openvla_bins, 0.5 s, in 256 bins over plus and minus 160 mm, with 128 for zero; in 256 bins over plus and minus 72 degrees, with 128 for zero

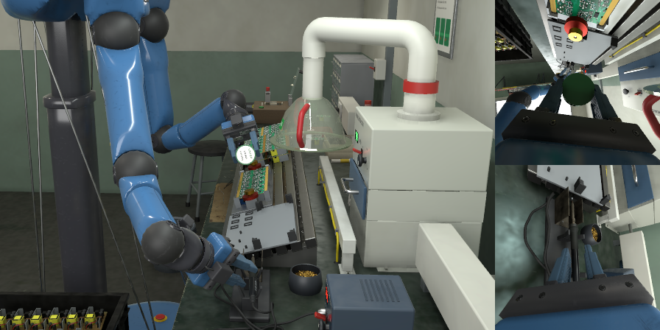R -7 217 1174, 63 37 69, 61 -78 -14, 28. L -5 -30 1576, 17 70 -69, 96 -28 -5, 52. Base. Camera 608, 0 -96 -28

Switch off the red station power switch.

124 108 119 97 123 114 76 128 128 128 128 128 128 81 128 128 128
